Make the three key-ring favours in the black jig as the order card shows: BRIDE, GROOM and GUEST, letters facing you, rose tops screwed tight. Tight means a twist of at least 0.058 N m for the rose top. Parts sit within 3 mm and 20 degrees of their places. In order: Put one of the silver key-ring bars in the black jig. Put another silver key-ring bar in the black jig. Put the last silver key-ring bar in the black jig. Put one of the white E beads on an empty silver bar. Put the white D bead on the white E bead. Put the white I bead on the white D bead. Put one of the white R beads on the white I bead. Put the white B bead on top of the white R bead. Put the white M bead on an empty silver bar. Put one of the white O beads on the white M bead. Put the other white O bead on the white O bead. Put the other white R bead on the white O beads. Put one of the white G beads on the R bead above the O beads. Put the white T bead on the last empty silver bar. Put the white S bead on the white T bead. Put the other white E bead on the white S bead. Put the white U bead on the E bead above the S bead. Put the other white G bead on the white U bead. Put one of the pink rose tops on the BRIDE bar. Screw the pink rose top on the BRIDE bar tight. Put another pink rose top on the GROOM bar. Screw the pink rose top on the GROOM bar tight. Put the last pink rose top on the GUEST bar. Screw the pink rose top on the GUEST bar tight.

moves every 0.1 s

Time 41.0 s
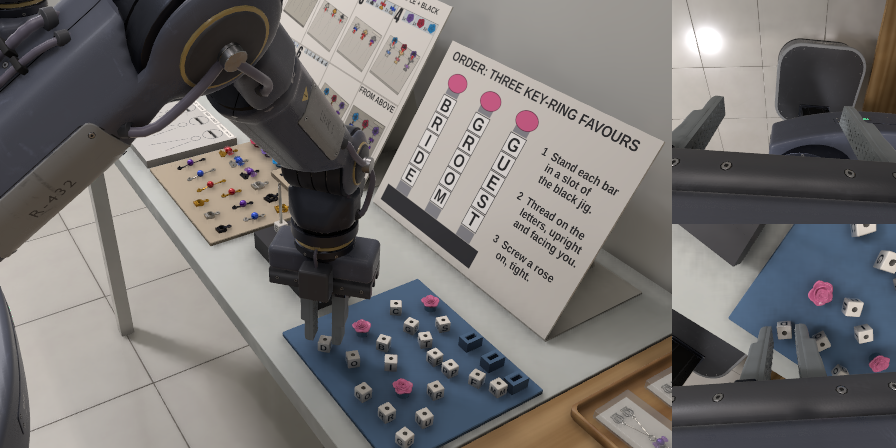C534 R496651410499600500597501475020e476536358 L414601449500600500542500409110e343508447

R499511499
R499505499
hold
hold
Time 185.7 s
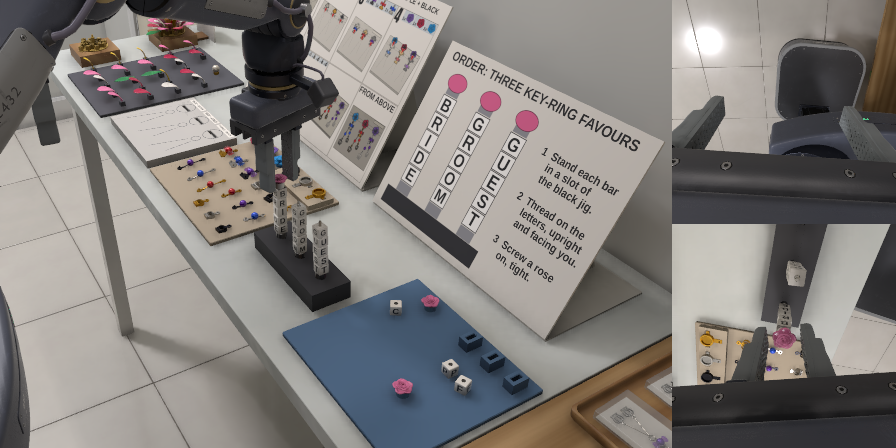C534 R481628459500600500434500425030e447540395 L414601449500600500542500409110e343508447

R500499499500444500500
R500499498500443500500
R500499498500443500500
R499500499500443500500
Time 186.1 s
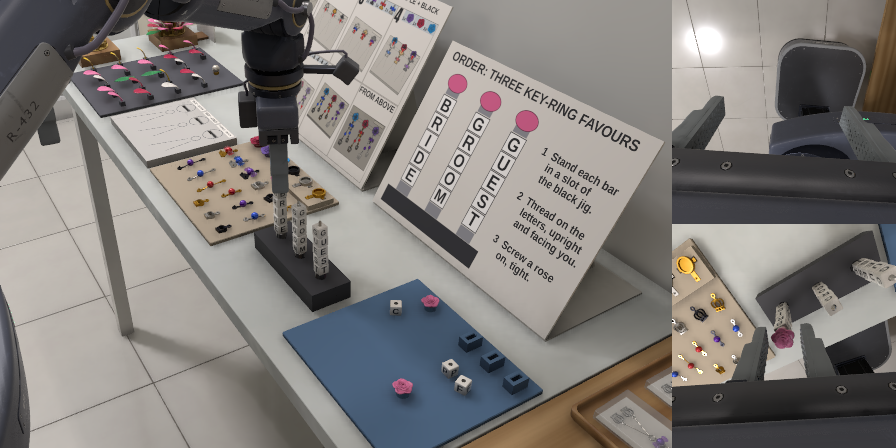C534 R481628459500600500512500401030e452540392 L414601449500600500542500409110e343508447

R499500499500443500500
R499499499500443500500
R500499499500444500500
R500499499500443500500
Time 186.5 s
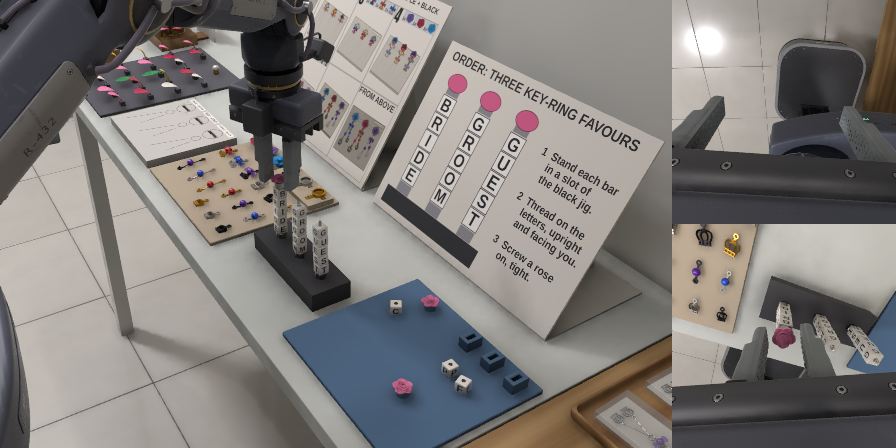C534 R481628459500600500588500453030e457541390 L414601449500600500542500409110e343508447

R499500499500443500500
R499500498500443500500
R499499498500444500500
R500499499500444500500
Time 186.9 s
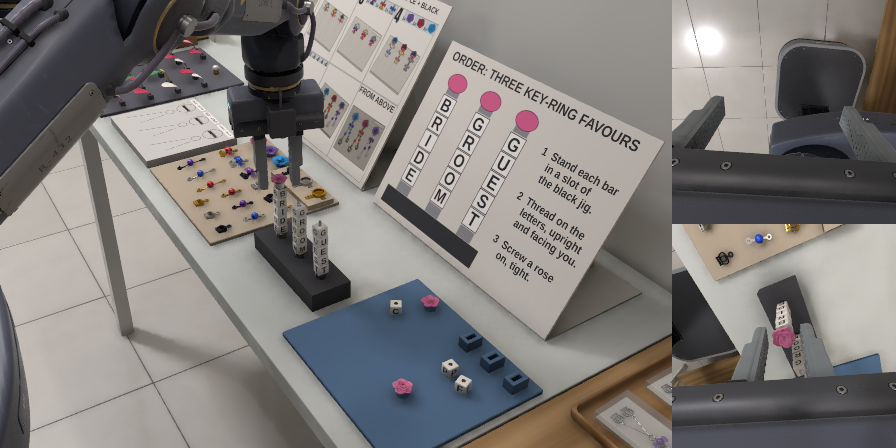C534 R481628459500600500597500526030e461543388 L414601449500600500542500409110e343508447

R500499499500444500500
R500499499500444500500
R499499499501443500500
R499500499501443500500
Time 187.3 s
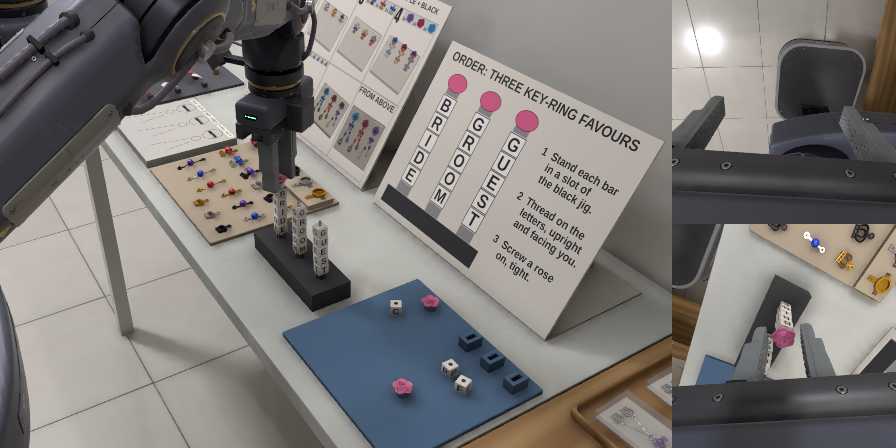C534 R481628459500600500536500593030e465546386 L414601449500600500542500409110e343508447

R499500499500443500500
R500499499500444500500
R500499499500442500500
R500499498501442500500
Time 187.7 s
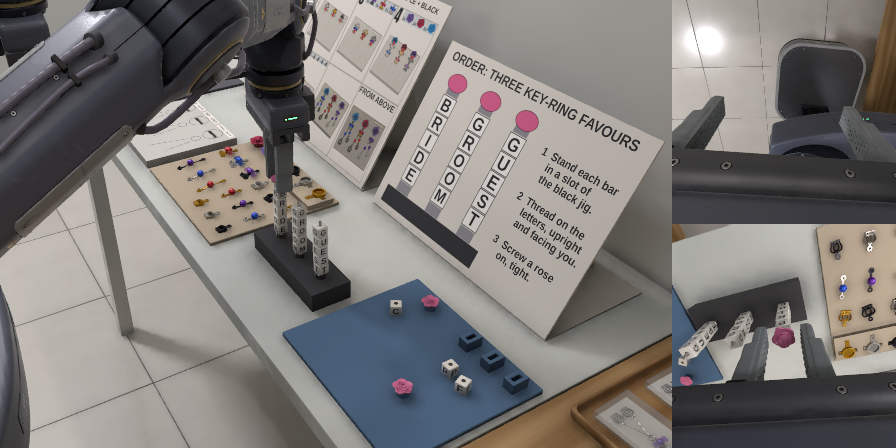C534 R481628459500600500462500593030e469549385 L414601449500600500542500409110e343508447

R499499498501445500500
R499499498500454500500
R500500499500466500470
R500500500500481500500
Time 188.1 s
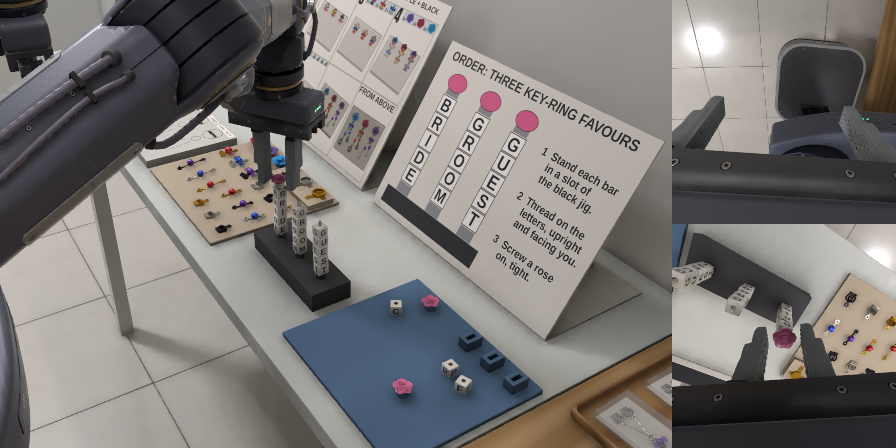C534 R481628459499600500407499538030e471552383 L414601449500600500542500409110e343508447

hold
hold
hold
hold
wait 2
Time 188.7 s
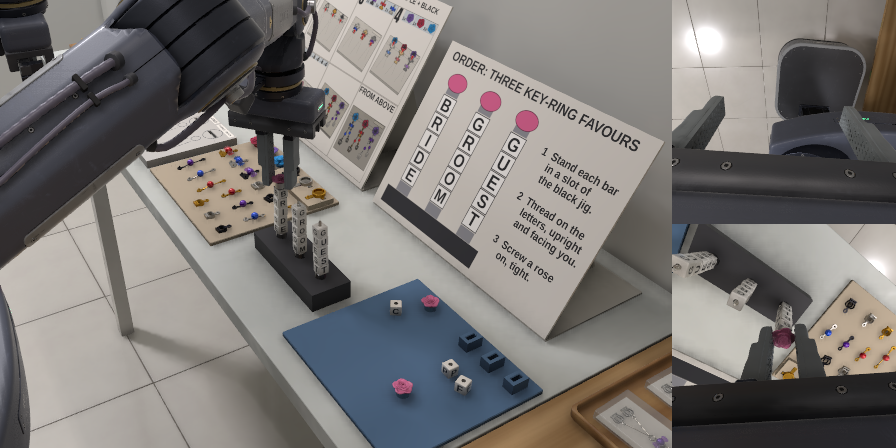C534 R481628459500600500405500533020e471552384 L414601449500600500542500409110e343508447

R499499498501514500500
R499499498501530500500
R499499499500544500500
R499499499500553500500
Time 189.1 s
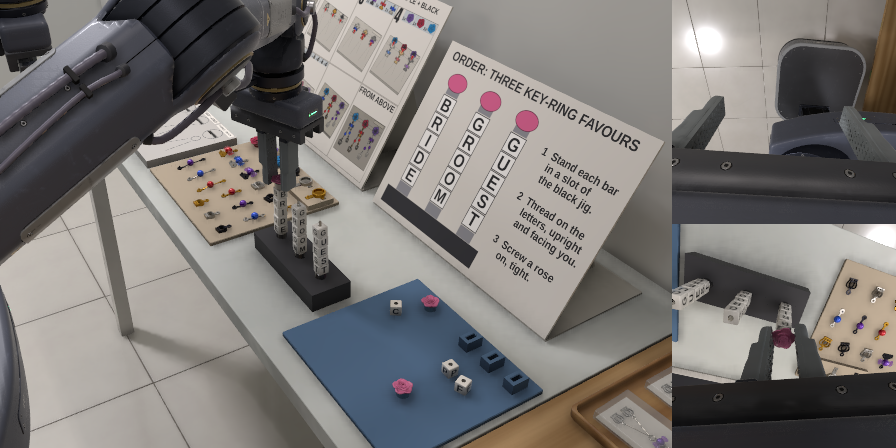C534 R481628459500600500426500567020e470550384 L414601449500600500542500409110e343508447

R499499499500555500500
R499499499500555500500
R499499499500557500500
R500499499500557500500
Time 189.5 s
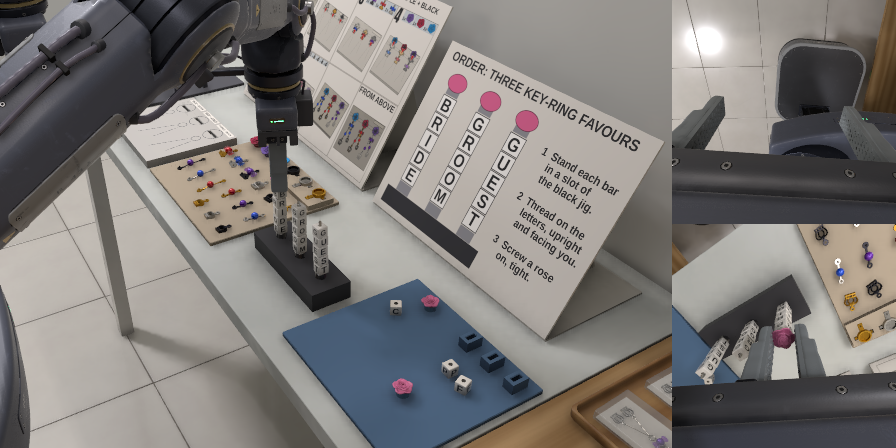C534 R481629459500600500499500600020e466547385 L414601449500600500542500409110e343508447

R500499499500557500500
R500499499500556500500e494496503
R499499498500557500500
R499499498500557500500
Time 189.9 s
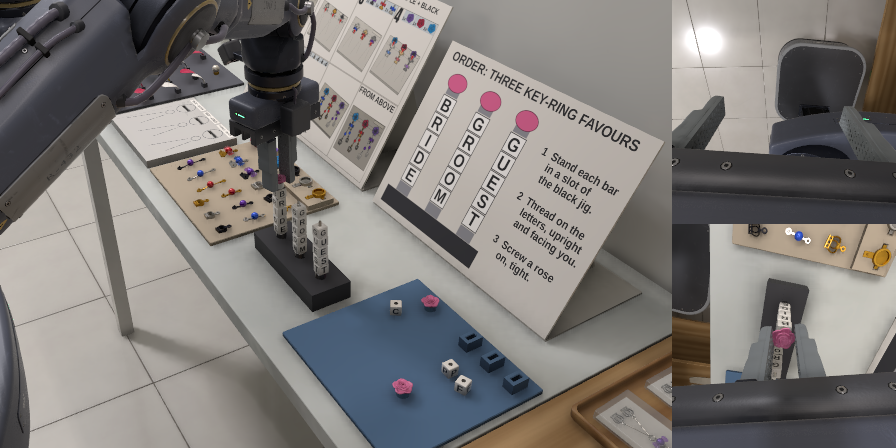C534 R481629459500600500567500574020e463544387 L414601449500600500542500409110e343508447

R499499499500556500500
R500499499500557500500
R500499498500557500500
R500499498500556500500
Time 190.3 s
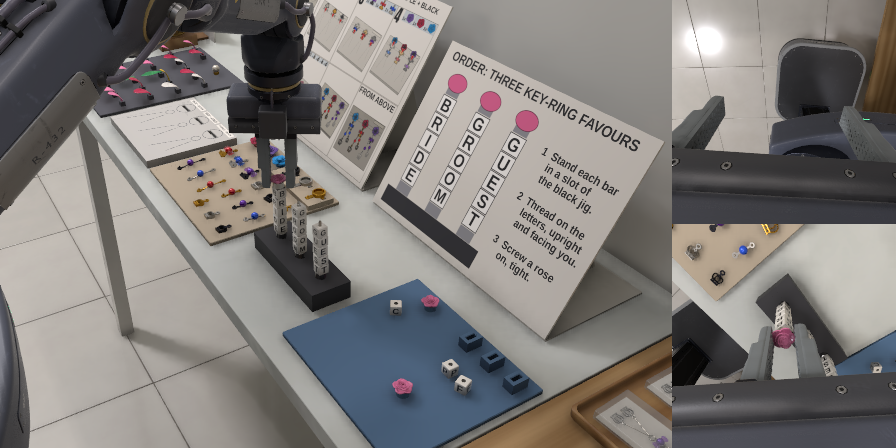C534 R481629459500600500599500487020e458542389 L414601449500600500542500409110e343508447

R499499499500556500500
R499499499500557500500
R499499498500556500500
R500499498500556500500
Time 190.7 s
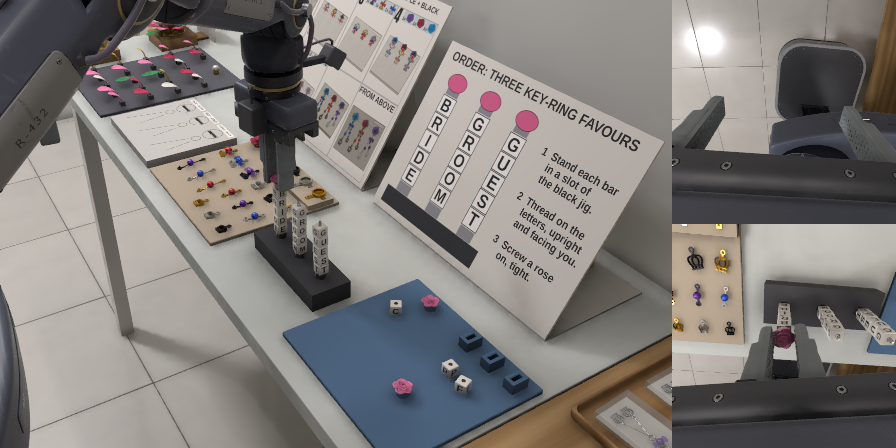C534 R481629459500600500557500418020e453540392 L414601449500600500542500409110e343508447

R500499498500557500500
R499499499500557501500
R499499498499557500500
R499499498499557500500
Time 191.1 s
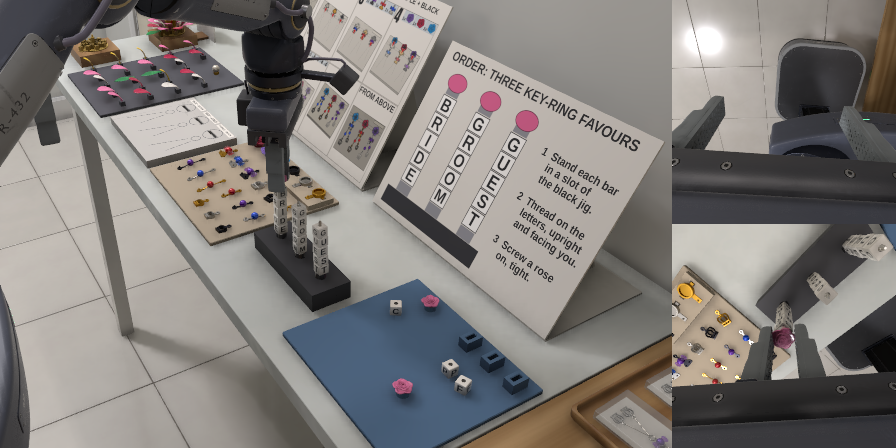C534 R481629459500600500476500403020e448539394 L414601449500600500542500409110e343508447

R499499498500556500500
R499499498500553501500
R499499498500540501500
R499499498499526500500
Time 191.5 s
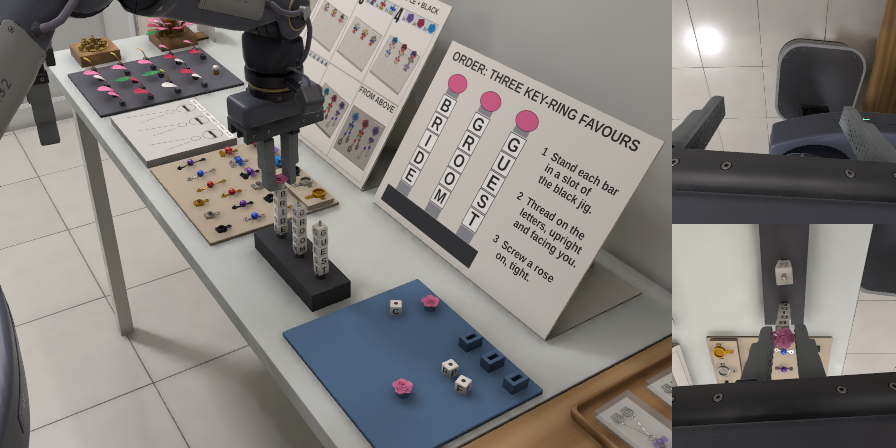C534 R481629459500600501416500445020e443539397 L414601449500600500542500409110e343508447

R499499499499521500500
R499499499500519501500
R499499499500518501500
R499499499500518500500
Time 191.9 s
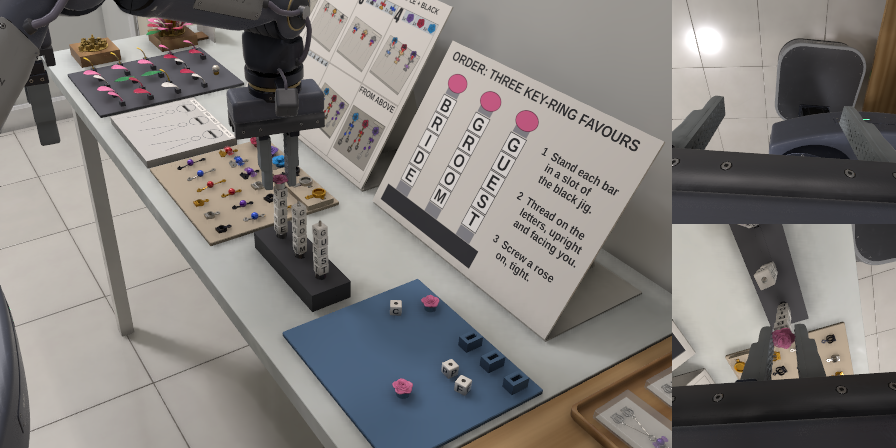C534 R481629459500600500404500472020e441540398 L414601449500600500542500409110e343508447

R499499499500519500500
R499499498500518501500
R499499498501518501500
R499499499500519500500
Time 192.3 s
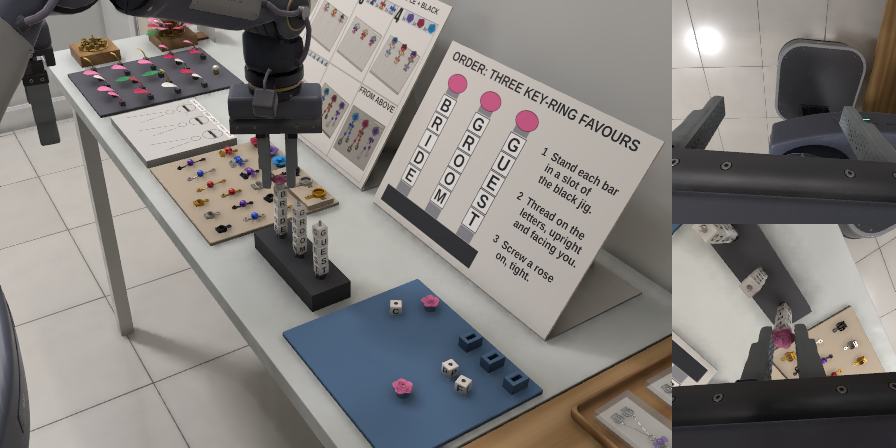C534 R481629459500600500400500500020e440540399 L414601449500600500542500409110e343508447

R499499499500519500500
R499499499500518501500
R499499499500515501500
R499499499500512500500
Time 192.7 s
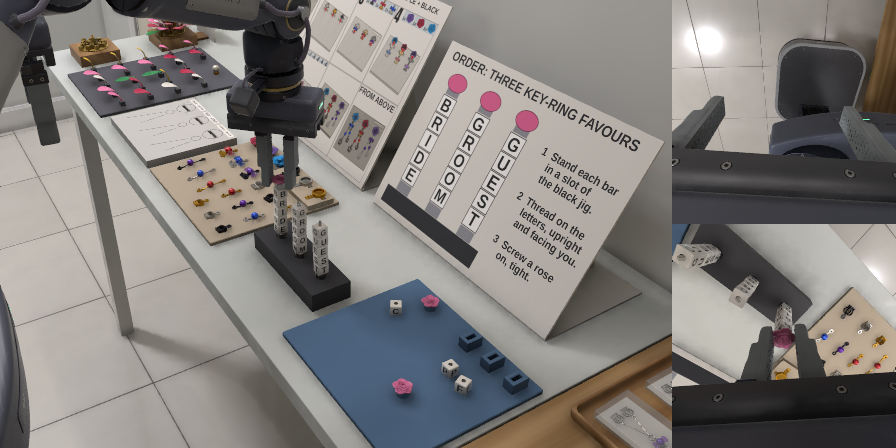C534 R481629459500600500403500524020e438541400 L414601449500600500542500409110e343508447

R499499499500499500500
hold
hold
hold
hold
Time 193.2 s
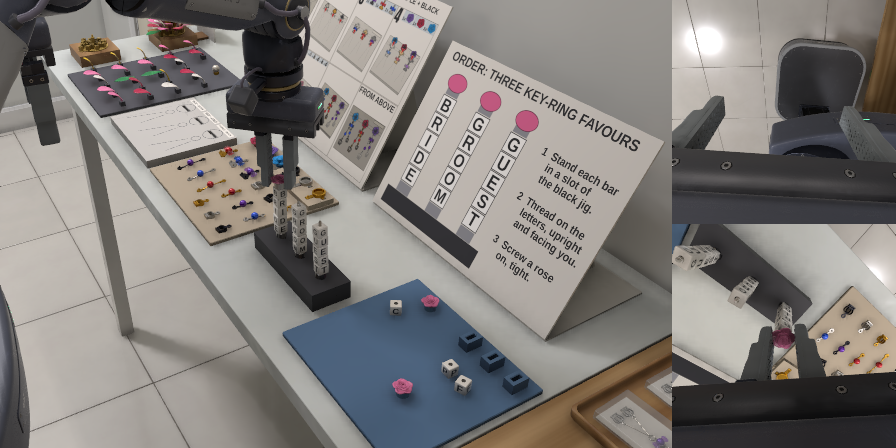C534 R481629459500600500403500525020e438541400 L414601449500600500542500409110e343508447

hold
hold
R500499499500513500500
R500499499501525500500
R500499498501519500500
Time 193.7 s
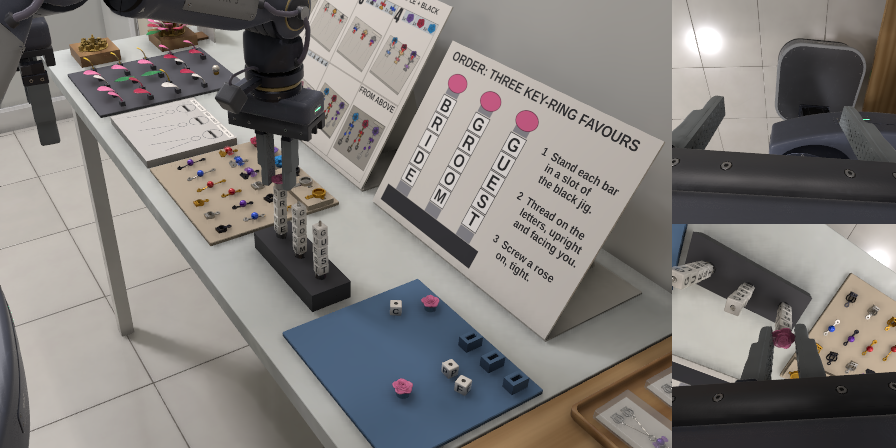C534 R481629459500600500409500542020e437541401 L414601449500600500542500409110e343508447

hold
hold
hold
R499499499
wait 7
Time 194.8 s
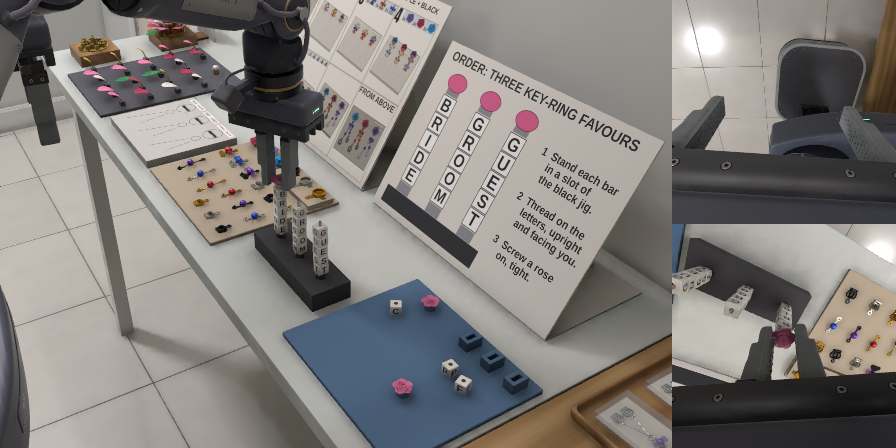C534 R481629459500600500412500547020e437541401 L414601449500600500542500409110e343508447

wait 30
R500499499500500500515
R500499499500500500512
R500498499
R500491498
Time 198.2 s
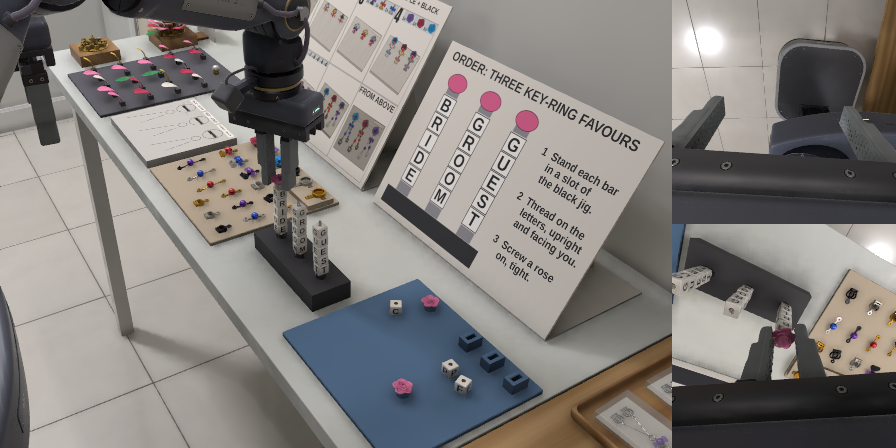C534 R481629459500600500412500547020e437541401 L414601449500600500542500409110e343508447

R501483497500497500500
R509484492500482500500
R519492486500466500500
R525498482500457500500
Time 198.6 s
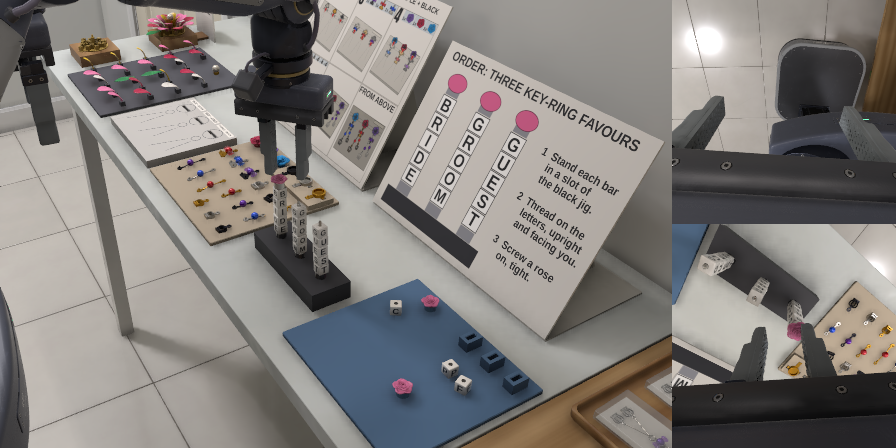C534 R485623456500600500403500523032e440538398 L414601449500600500542500409110e343508447

R525502481500454500500
R524504482500454500500
R524504482500453500500
R525504482500452500500
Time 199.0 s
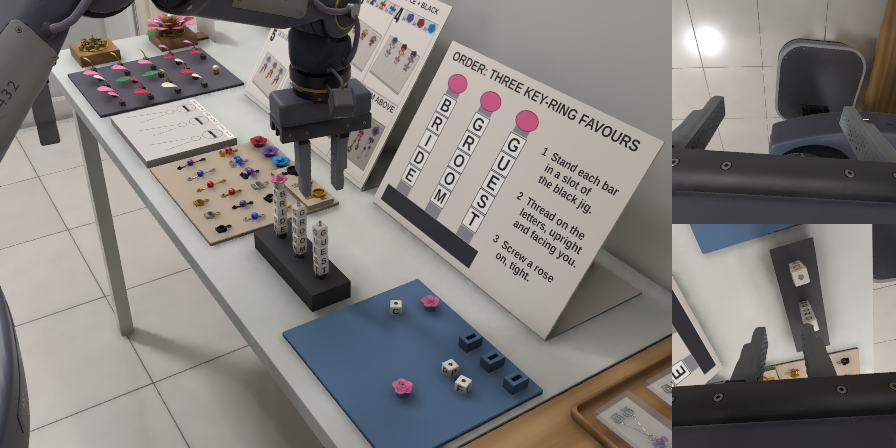C534 R496625449500600500411500455032e451538392 L414601449500600500542500409110e343508447

R525503482500454500500
R525504482500454500500
R524504482501454500500
R524505482501454500500
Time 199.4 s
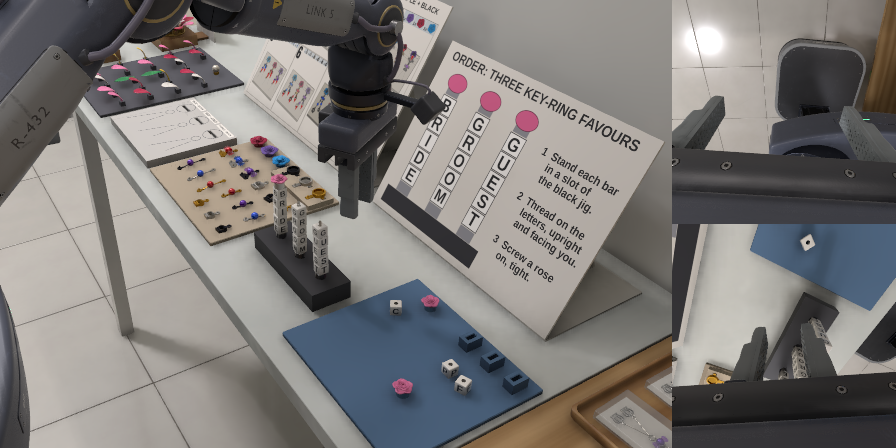C534 R506627443500600500452500412032e460539385 L414601449500600500542500409110e343508447

R525506481500453500500
R525508482500454500500
R525511482500453500500
R524515482500454500500
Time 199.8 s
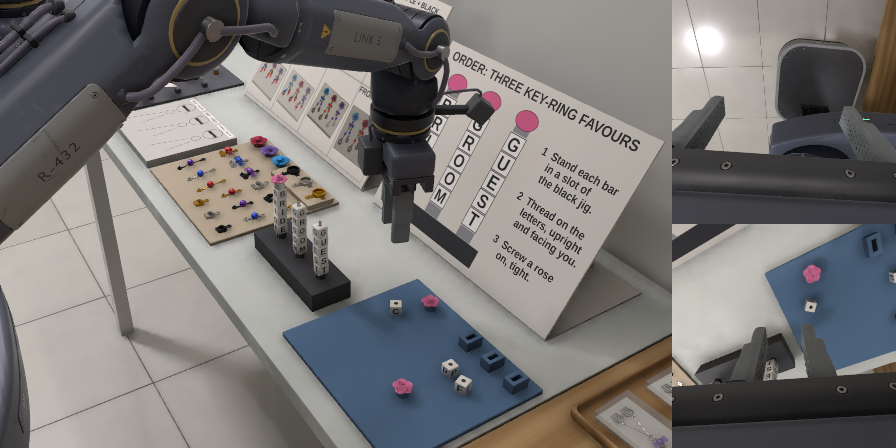C534 R518631434500600500529500404032e470544379 L414601449500600500542500409110e343508447

R523519483500455500500
R520525486500462499500
R516529488500470499500
R508524493500482500500
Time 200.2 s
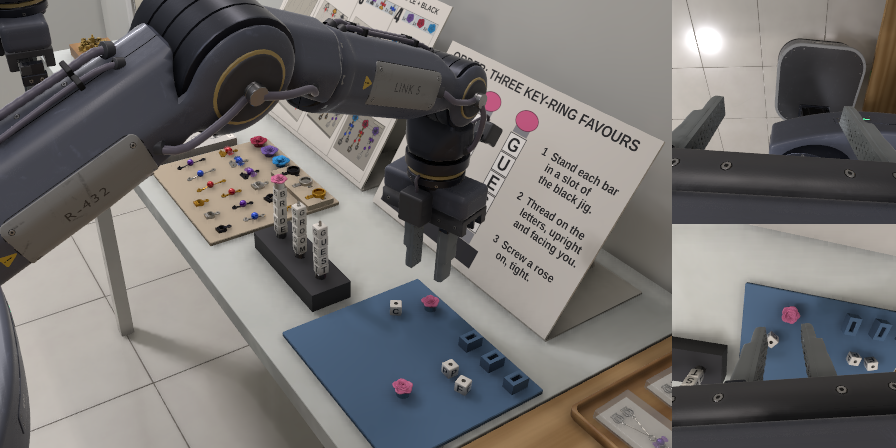C534 R527642428500600500577500436032e478552376 L414601449500600500542500409110e343508447

R502515497500493500500
R500506499
R499502499
hold
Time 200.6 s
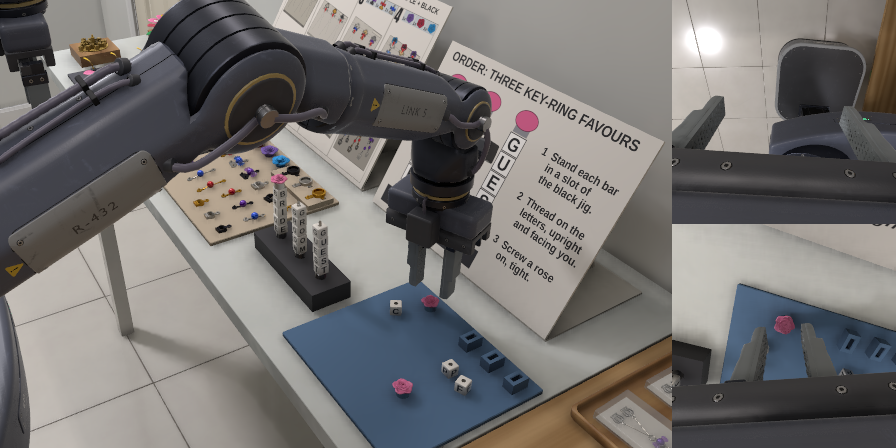C534 R528646428500600500581500441032e479555376 L414601449500600500542500409110e343508447

hold
hold
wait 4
R500506499
R500514499
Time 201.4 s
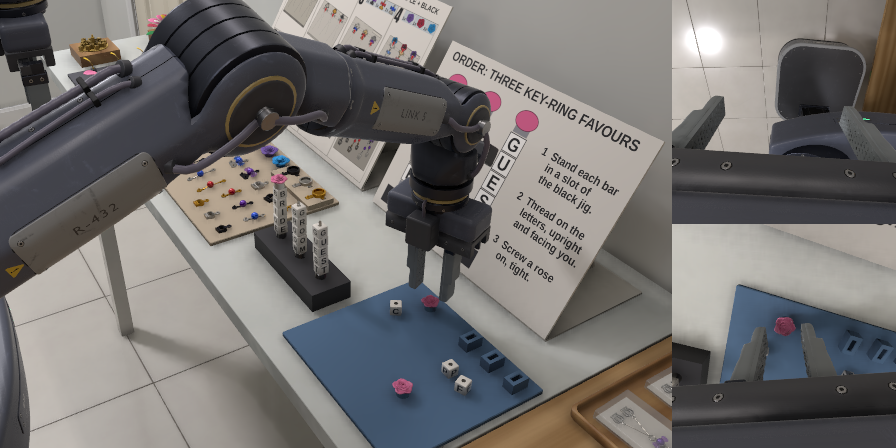C534 R528648427500600500580500441032e479556376 L414601449500600500542500409110e343508447

R500517499
R499513499
R499507499
hold
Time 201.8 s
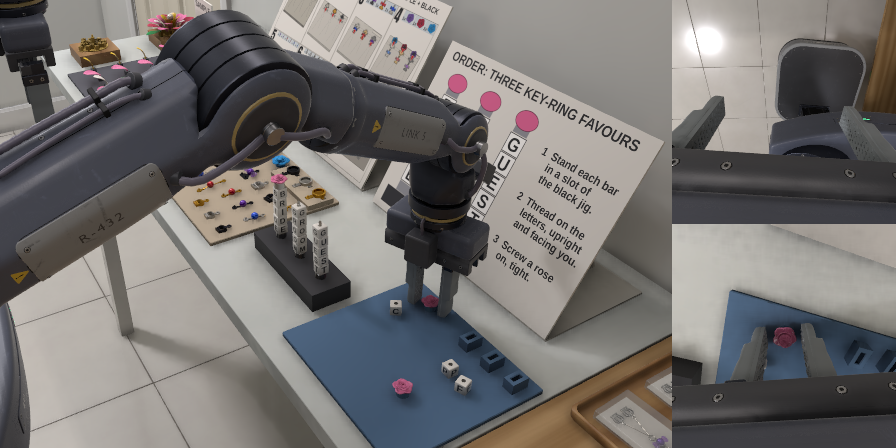C534 R528653427500600500580500441032e480559377 L414601449500600500542500409110e343508447

hold
R499499499501500500469
hold
R500500499
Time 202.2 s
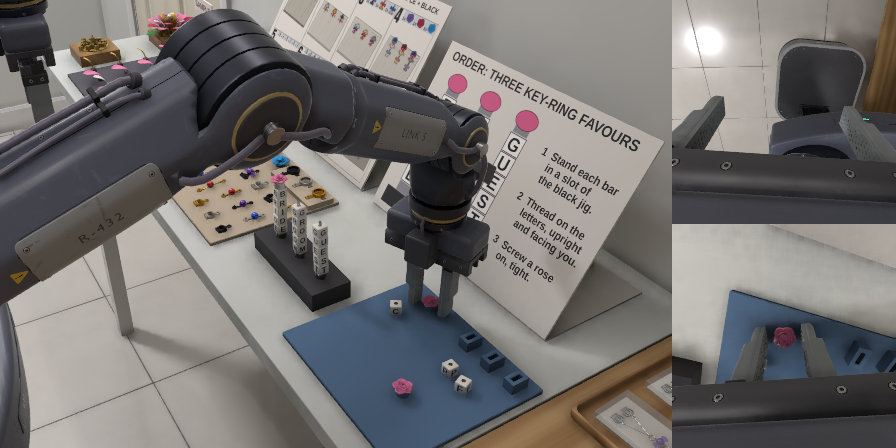C534 R528653427500600500580500441032e480559376 L414601449500600500542500409110e343508447

hold
hold
hold
hold
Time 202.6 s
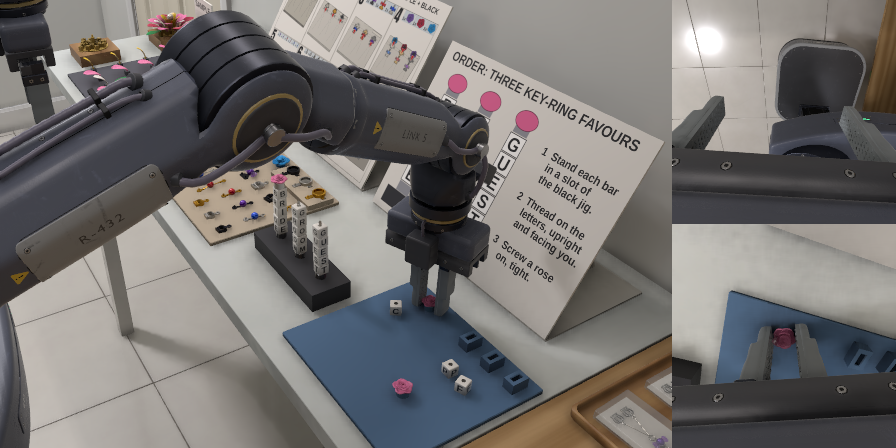C534 R528653427500600500580500441021e480559376 L414601449500600500542500409110e343508447

hold
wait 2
R498490500500498500500
R497480501500494500500
R492468503500481500500
